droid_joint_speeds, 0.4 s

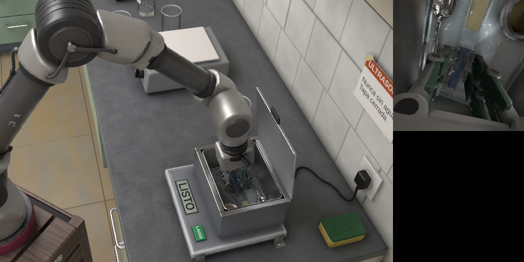R joints 45 29 103 0 38 89, 630 -548 936, 12 -12 -99, -70 69 -17, 31. Camera -91 -763 1890, 62 29 -72, 48 -88 5

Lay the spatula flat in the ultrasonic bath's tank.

[-0.01, -0.09, -0.01, -0.01, 0.10, 0.02, 0.72]
